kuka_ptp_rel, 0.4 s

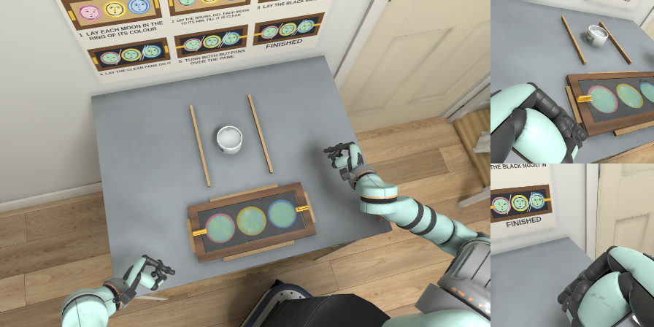R joints -17 34 4 140 17 -93 143, 368 -405 120, 73 10 -67, 14 -99 0, 0, tips 18 37 68, 15 40 104, 5 37 62. L joints 51 35 -38 75 124 -90 46, 480 70 111, -69 -48 -54, -71 58 39, 0, tips 18 -37 67, 15 -39 104, 6 -36 62. Torso joints 269. Base. Camera 348 51 980, 18 -32 -93, -78 -62 6

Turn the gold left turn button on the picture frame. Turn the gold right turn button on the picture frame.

R: GRIP(65.9)
R: SET_thumb({thumb_x -4.5, thumb_y -43.3, thumb_z 36.2})
R: SET_index({index_x 1.2, index_y 45.0, index_z 0.6})
R: SET_middle({middle_x -1.8, middle_y 45.4, middle_z 43.2})
